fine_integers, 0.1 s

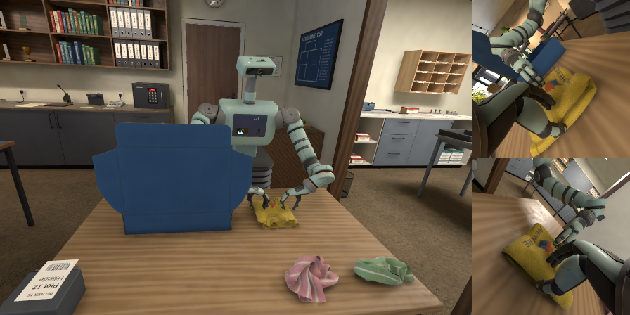R 508 -19 43, -1 15 -99, 0 99 15, 36, tips 12 15 105, 18 64 105, 4 64 106. L 507 119 34, 0 -15 -99, 0 99 -15, 37, tips 13 -14 105, 17 -64 105, 3 -64 105. Base. Camera 1314 -241 566, -93 14 -35, 13 99 5
50783,-1879,4313,-51,-31263,-2429,3624,1246,1512,10452,1810,6393,10540,364,6400,10565,50722,11943,3363,54,-31286,2374,3704,1257,-1434,10470,1743,-6372,10496,346,-6424,10484,0,0,0

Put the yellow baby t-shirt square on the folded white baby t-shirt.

50801,-1864,2639,-64,-31292,-2425,3653,1260,1485,10453,1807,6400,10538,368,6407,10561,50714,11965,2455,86,-31293,2326,3671,1254,-1484,10388,1739,-6394,10498,346,-6406,10481,-10,-1,0
